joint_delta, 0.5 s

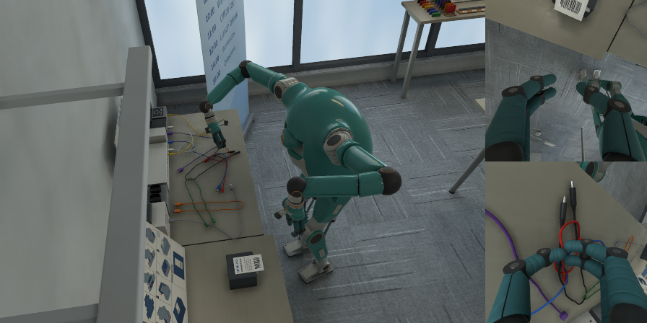R joints 28 86 -27 102 116 -67 -87, 377 -348 790, -8 54 -84, -9 83 55, 0, tips 0 -8 130, 12 5 131, -12 4 131. L joints 84 115 -60 122 -68 82 -60, 361 405 986, 1 -5 -100, 1 -100 5, 30, tips 0 24 145, 12 -23 146, -12 -23 146. Torso joints 431. Base. Camera 884 1300 2312, -26 -68 -69, -92 39 -5

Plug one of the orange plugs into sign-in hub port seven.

R599519407638237495753517t500489499i500512499m500513500 L500501501500501500500499t500500500i500500500m500499500 B500500500
